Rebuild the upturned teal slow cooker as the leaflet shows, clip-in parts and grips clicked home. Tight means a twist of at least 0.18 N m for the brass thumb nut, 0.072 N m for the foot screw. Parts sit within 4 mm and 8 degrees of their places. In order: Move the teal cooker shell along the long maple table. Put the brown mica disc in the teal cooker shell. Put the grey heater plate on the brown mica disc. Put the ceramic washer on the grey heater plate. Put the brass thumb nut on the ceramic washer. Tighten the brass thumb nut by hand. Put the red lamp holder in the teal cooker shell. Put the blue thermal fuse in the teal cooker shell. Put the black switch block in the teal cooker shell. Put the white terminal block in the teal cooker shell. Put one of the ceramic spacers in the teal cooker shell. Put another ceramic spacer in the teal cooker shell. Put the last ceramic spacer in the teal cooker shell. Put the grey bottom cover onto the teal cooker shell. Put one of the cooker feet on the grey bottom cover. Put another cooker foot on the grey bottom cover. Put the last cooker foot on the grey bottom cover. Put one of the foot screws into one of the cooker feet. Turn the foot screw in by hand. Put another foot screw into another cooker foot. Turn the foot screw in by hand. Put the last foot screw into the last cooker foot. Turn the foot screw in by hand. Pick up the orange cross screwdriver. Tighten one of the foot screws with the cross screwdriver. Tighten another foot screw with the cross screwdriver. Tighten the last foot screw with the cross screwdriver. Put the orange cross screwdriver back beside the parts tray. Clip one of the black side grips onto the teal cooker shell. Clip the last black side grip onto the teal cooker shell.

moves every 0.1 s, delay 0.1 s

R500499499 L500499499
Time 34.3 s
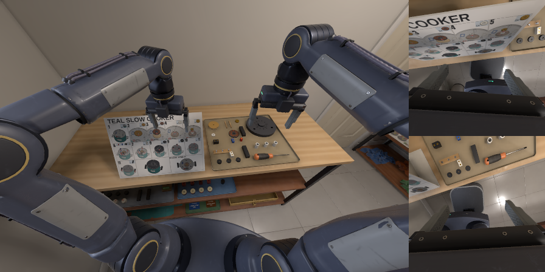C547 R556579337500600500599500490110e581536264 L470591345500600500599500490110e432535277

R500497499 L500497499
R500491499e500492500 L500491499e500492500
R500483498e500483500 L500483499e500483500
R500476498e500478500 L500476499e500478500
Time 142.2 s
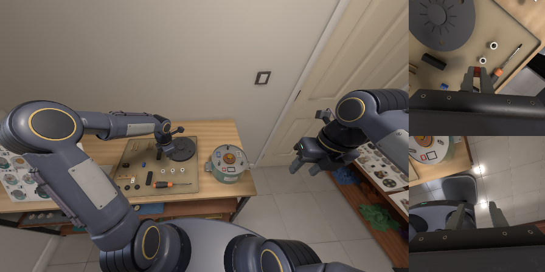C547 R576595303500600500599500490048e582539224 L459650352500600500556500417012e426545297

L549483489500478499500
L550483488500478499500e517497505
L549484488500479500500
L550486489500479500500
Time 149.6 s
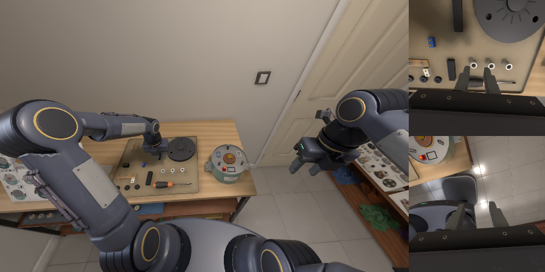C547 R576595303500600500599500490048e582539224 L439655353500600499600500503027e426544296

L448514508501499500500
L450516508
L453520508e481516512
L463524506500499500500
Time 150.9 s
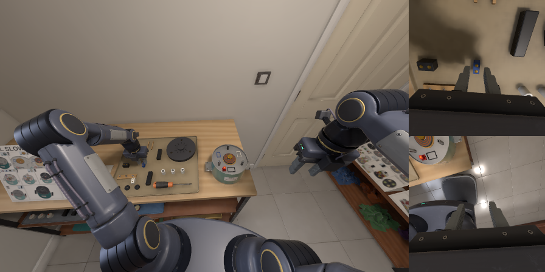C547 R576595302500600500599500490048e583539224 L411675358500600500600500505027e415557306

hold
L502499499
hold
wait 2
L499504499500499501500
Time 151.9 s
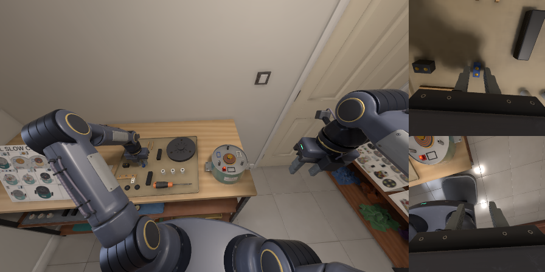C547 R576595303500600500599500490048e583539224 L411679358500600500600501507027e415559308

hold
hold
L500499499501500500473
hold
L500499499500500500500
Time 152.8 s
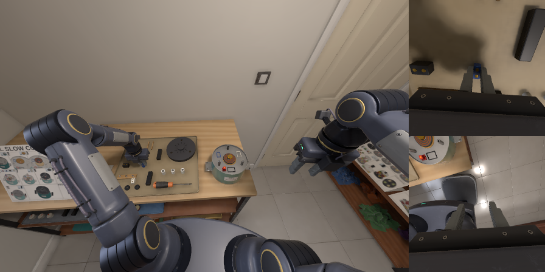C547 R576595302500600500599500490048e583539224 L411680358500600500600500507013e415560309

hold
L500493499
L501485499
L506472499
L512463499
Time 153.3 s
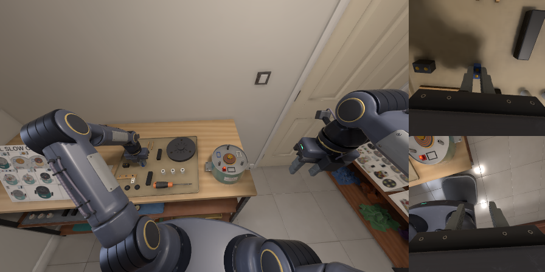C547 R576595302500600500599500490048e583539224 L411677358500600500600500507013e415558307

L523459499
L534462500
L544470500500501499500
L550478500
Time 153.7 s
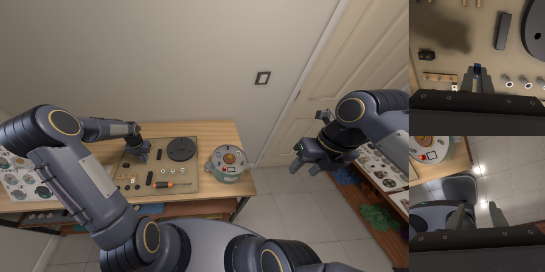C547 R576595302500600500599500490048e583539224 L420661358499600500600501507013e420550300

L551483500
L553484500
L553484499
L553484499500501500500
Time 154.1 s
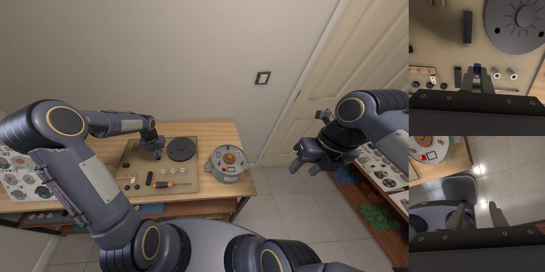C547 R576595303500600500599500490048e583539224 L441653359500600500600500506013e427546299

L552485500
L551485500e515500507
L551484500
L551484499500501500500
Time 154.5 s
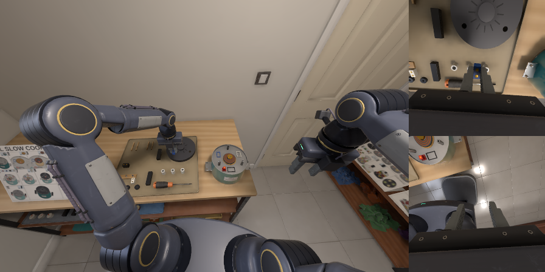C547 R576595303500600500599500490048e582539224 L464647359500600500600500505013e434544301

L551485500
L552487500
L553489500
L553491500500501499500
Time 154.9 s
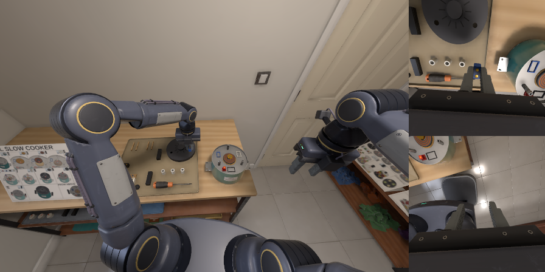C547 R576595302500600500599500490048e582539224 L486641360499600500600501504013e444545305

L554494500
L552498500
L549500500
L543503500500501500500
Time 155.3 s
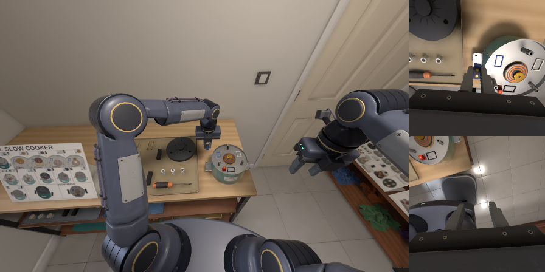C547 R576595302500600500599500490048e582539224 L508638360500600500600500503013e457548310

L528507499
L512510499
L502507499
hold
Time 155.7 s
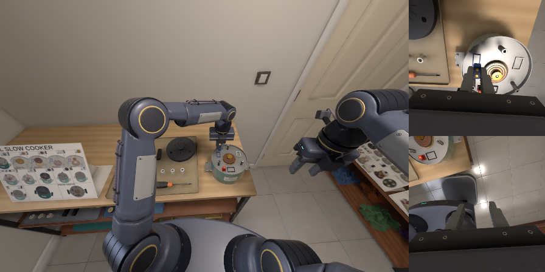C547 R576595302500600500599500490048e582539224 L521641360499600500600501503013e466552314

hold
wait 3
L498500499
hold
hold
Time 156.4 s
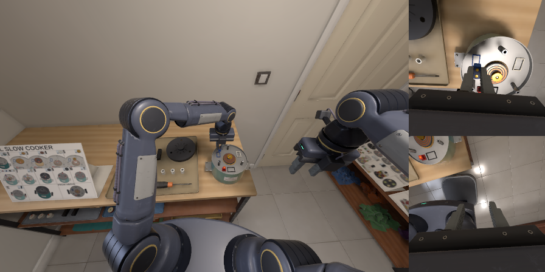C547 R576595302500600500599500490048e582539224 L521642360500600500600500503013e466552314

L498499499
hold
hold
L499506499
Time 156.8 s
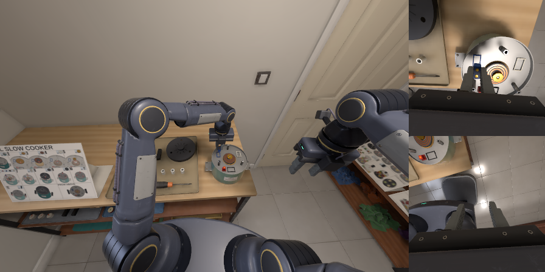C547 R576595302500600500599500490048e582539224 L521642360500600500600500503013e466552314

L499513499
L498521499
L498523500501499500500
L499518500
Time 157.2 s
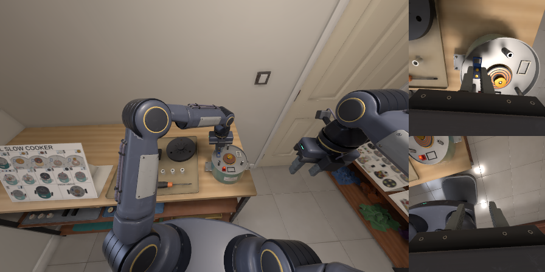C547 R576595302500600500599500490048e582539224 L521649360500600500600500503013e467554316

L500511499
L499507499
L499505499
L499503499
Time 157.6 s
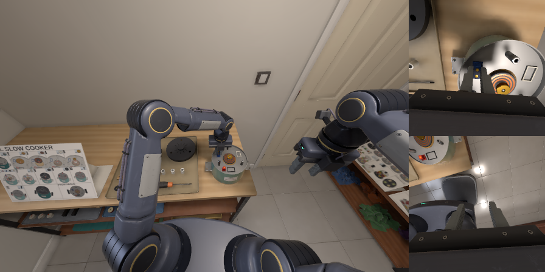C547 R576595302500600500599500490048e582539224 L521654360500600500600500503013e468555317

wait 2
L499504499
L499507499
L499510499
L499513499
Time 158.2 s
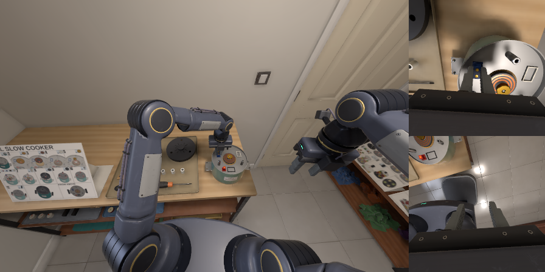C547 R576595303500600500599500490048e582539225 L521654361500600501600500503013e469556318

hold
hold
L499509499
L499505499
L499502499
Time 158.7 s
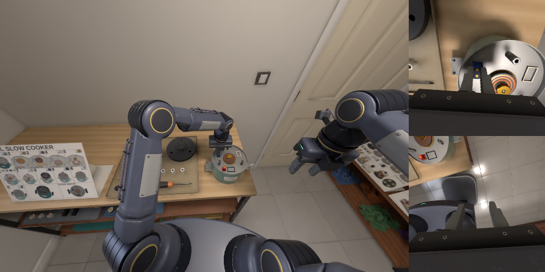C547 R576595303500600500599500490048e582539225 L521654361500600501600500503013e469556318

L499499499
L499498499
Le496501502
hold
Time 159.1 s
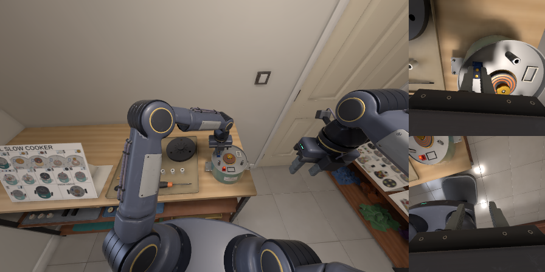C547 R576595302500600500599500490048e582539224 L521654360500600500600500503013e468556317

hold
L499498499500500499510
L499498499500500499506
L499498499500500500500
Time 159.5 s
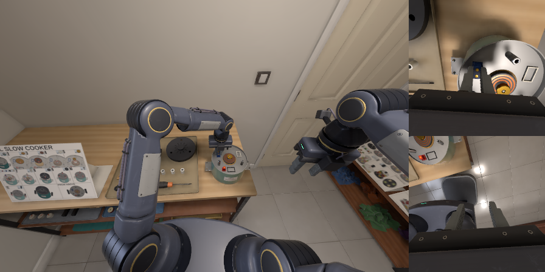C547 R576595302500600500599500490048e582539224 L521654360500600500600500503013e467556318

hold
hold
hold
L499499499
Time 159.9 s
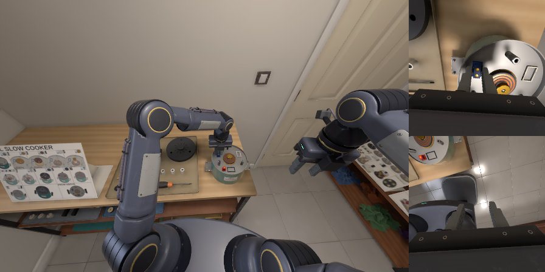C547 R576595302500600500599500490048e582539224 L521654360500600500600500503019e467556318

L499493499
L498484499
L493471499500498500500
L484463498500495500514
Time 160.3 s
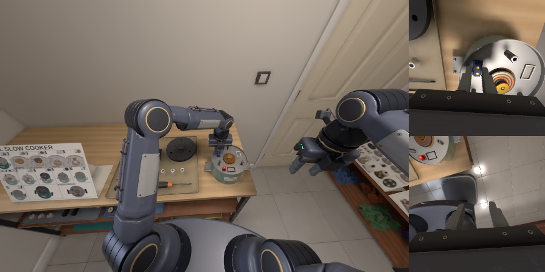C547 R576595302500600500599500490048e582539224 L520651360500600500600500503019e466555317

L468467498500490500500
L454480498500485500500
L447493498499483500500
L445502498499482500500
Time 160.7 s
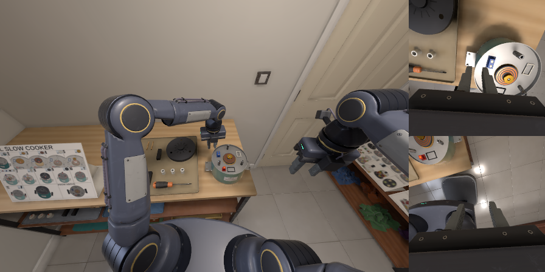C547 R576595302500600500599500490048e582539224 L508638360500600501598500517026e457547310

L444507498500481500500
L443508498500481500500
L443510497500481500500
L444511498500482500500
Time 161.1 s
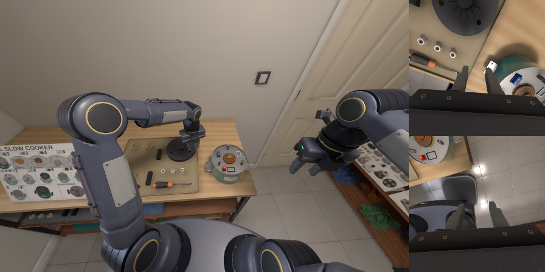C547 R576595302500600500599500490048e582539224 L485640359500600500590500543033e446543303

L444512498500482501500
L445511498500482501500
L445512497500481500500
L444512497500481500500
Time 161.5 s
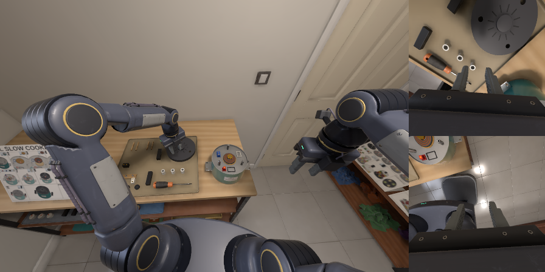C547 R576595302500600500599500490048e582539224 L462645359500600500575500566033e438542299

L444512498500481500500
L446511499500482500500
L446511498500482501500
L445512497500482501500
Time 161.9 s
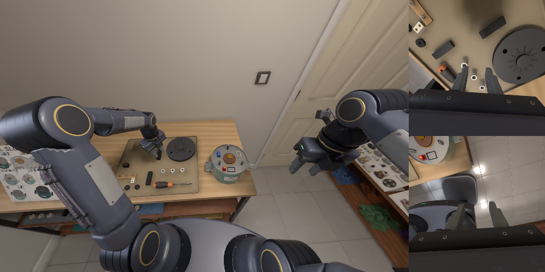C547 R576595303500600500599500490048e582539224 L438651358501600500554500584033e431543297

L444512497501481500500
L445511498501481500500
L446511498500482500500e483511507
L446512498500482501500e482513508
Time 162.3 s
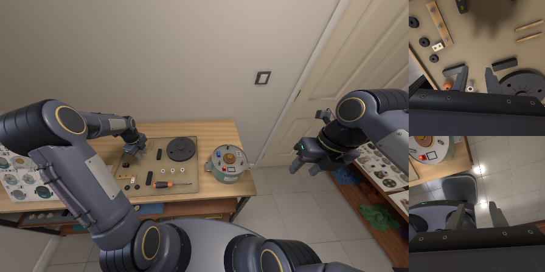C547 R576595303500600500599500490048e583539224 L415656357501600500529500596033e426546299

L447513498500482501500
L450516497500483500500
L461522497500487500500
L475527498501492501500
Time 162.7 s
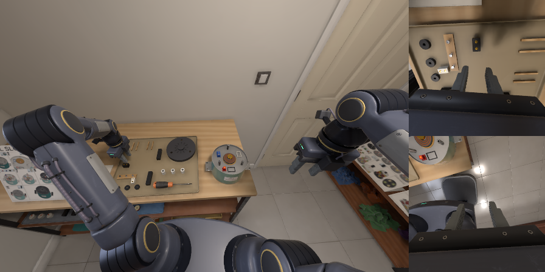C547 R576595303500600500599500490048e583539224 L392662356500600500503500600033e418553303

L488525499501496501500
L496518499
L500508499
hold
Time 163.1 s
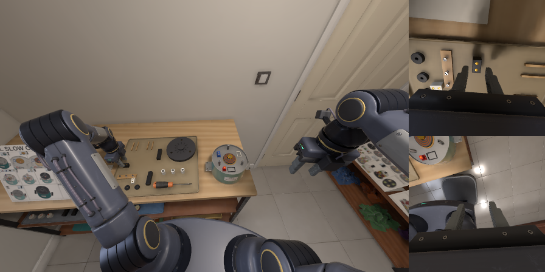C547 R576595302500600500599500490048e583539224 L385672356500600500495500600033e414559308

L500499499500500500500
hold
hold
hold
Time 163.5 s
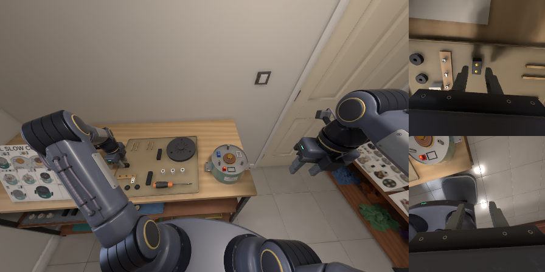C547 R576595302500600500599500490048e583539224 L385673356500600500495500600033e414560308

L501499499
L502499499
L503499499
hold
hold
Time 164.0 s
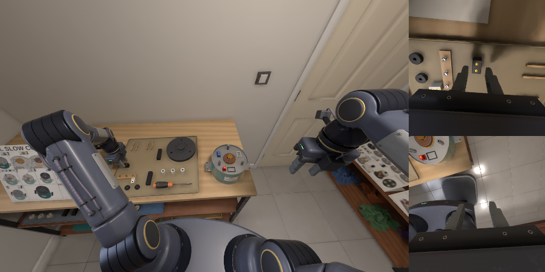C547 R576595302500600500599500490048e583539224 L386673356500600500495500600033e414559308

hold
L499502499500498500500
L497505499500497500500
L498509499
L499511498500499500500
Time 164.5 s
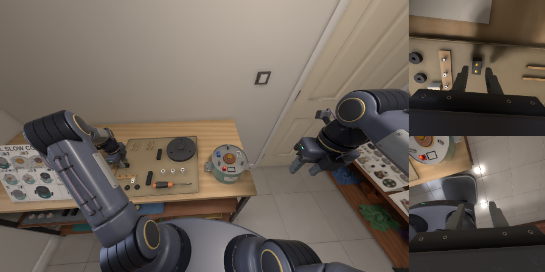C547 R576595302500600500599500490048e583539224 L385674356500600500493500600033e414560309

L500511498
L500508499
L501504499
hold
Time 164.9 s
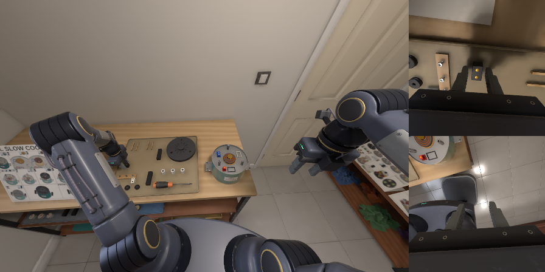C547 R576595302500600500599500490048e583539224 L385679356500600500492500600033e413563311

hold
L500499499500500500477
hold
hold
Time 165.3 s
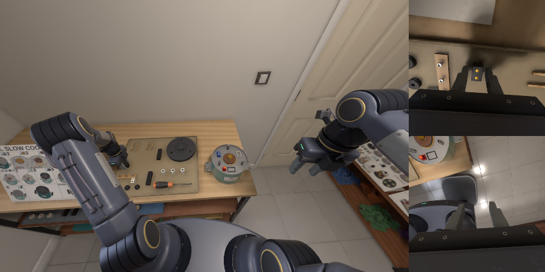C547 R576595302500600500599500490048e583539224 L385679356500600500492500600031e413563311

hold
hold
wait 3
L501492500
L502483499
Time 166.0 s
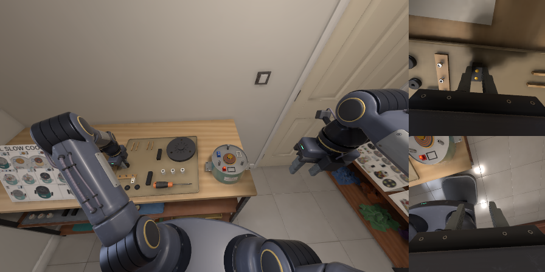C547 R576595302500600500599500490048e583539224 L385679356500600500492500600019e413563311

L506470498
L513461497
L527460496
L539465494
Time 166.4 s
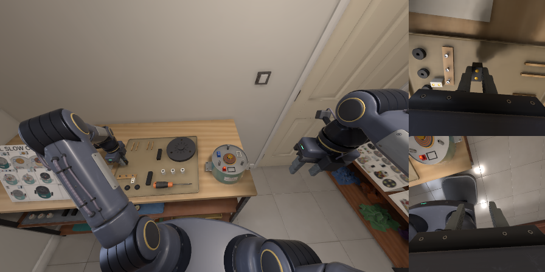C547 R576595302500600500599500490048e583539224 L387668356500600500492500600019e417556306

L548474493500501500500
L552483492
L555487492
L554487492
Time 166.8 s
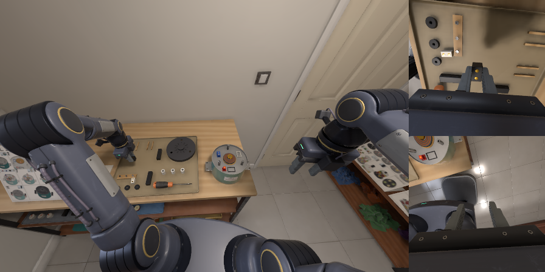C547 R576595303500600500599500490048e583539224 L407657353500600500493500600019e425546298

L555487492
L554487492500501500500
L555487492
L555487492
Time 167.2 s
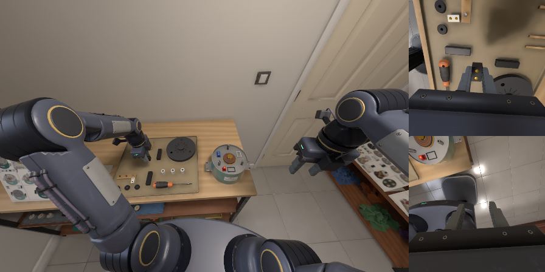C547 R576595303500600500599500490048e583539224 L429652351500600500493500600019e432541292

L553488492
L553488492500501499500
L554488492e510497498
L553488492
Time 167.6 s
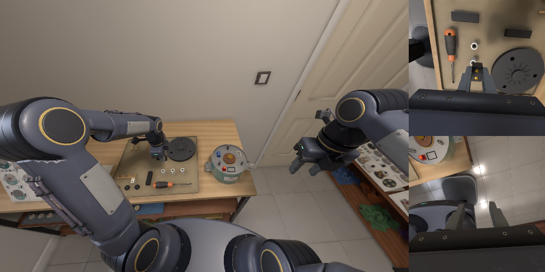C547 R576595303500600500599500490048e582539224 L453647348500600500494500600019e438538289

L553488493
L553488493500501500500
L555489492
L555491491
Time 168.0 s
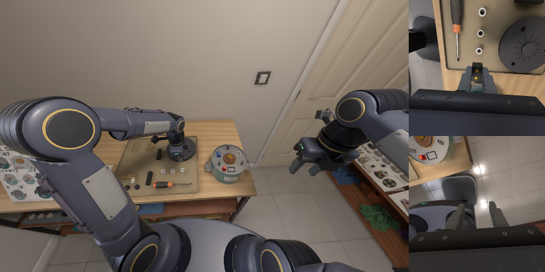C547 R576595303500600500599500490048e582539224 L476642345500600500495500600019e444537290

L555492492
L554494492500501499500
L555495492
L554497492
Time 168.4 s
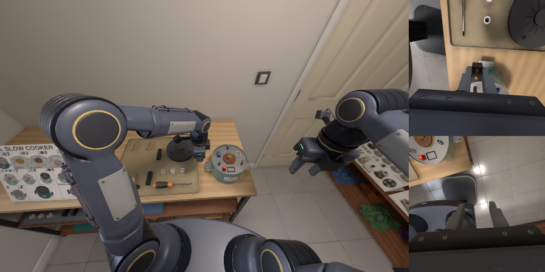C547 R576595303500600500599500490048e582539224 L499639342500600500496500600019e456538293

L555498492
L555499492500501500500
L552501492
L545503493
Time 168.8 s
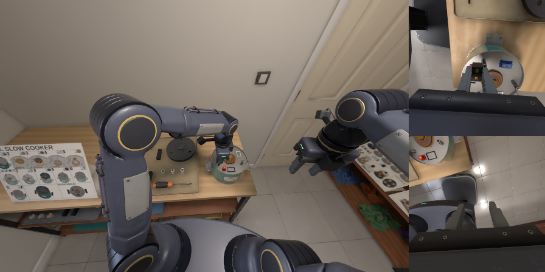C547 R576595303500600500599500490048e582539224 L522638339499600500497500600019e470541296

L529507495
L512510498
L502508499
hold
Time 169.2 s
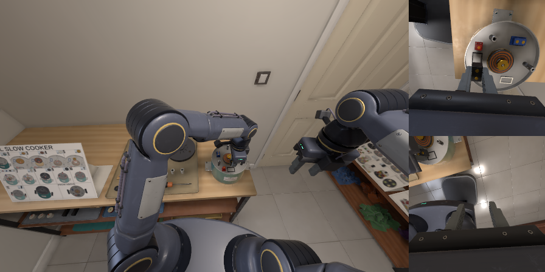C547 R576595303500600500599500490048e582539224 L536641338499600500497500600019e480544298

hold
hold
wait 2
L497499500
L496499499
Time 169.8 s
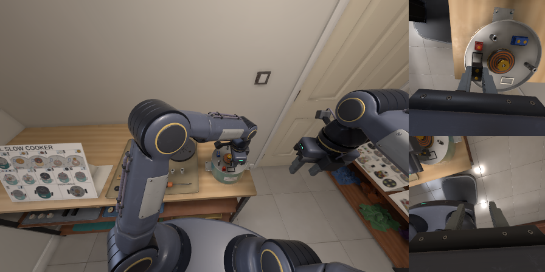C547 R576595303500600500599500490048e582539224 L536642338500600500497500600019e481545298

L497499499
hold
hold
L499506499e499502505
L498514499500501500500
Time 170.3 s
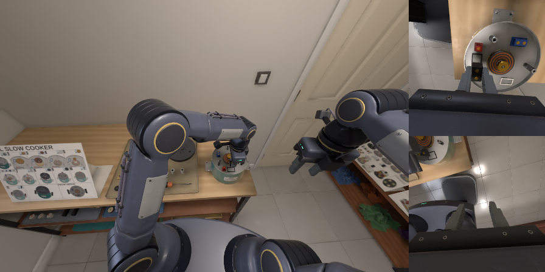C547 R576595303500600500599500490048e582539224 L535642338500600500497500600019e480545298

L498520499
L498522498501501499500
L498519498
L499512499
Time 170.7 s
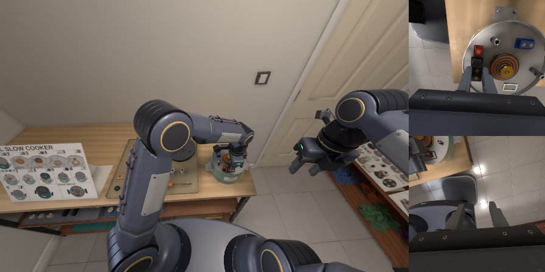C547 R576595303500600500599500490048e582539224 L535650338500600500498500600019e482547301

L499507500500500500500
L499505500
hold
L499502499
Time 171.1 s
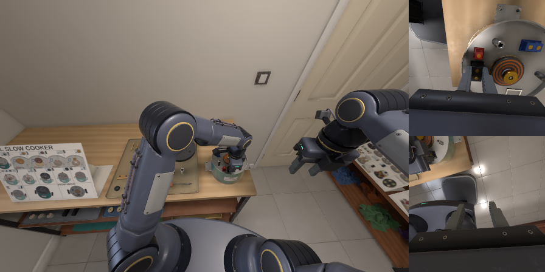C547 R576595303500600500599500490048e582539224 L535654338500600500498500600019e483548302

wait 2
L499505499
L499508499
L499510499
L499512500
L499513500
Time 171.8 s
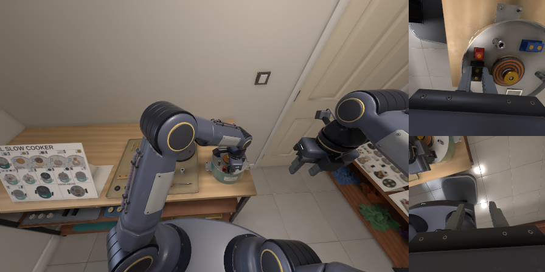C547 R576595303500600500599500490048e582539225 L535654338500600500498500600019e484548303

L499512500
L499509500
L499506500
L499502499
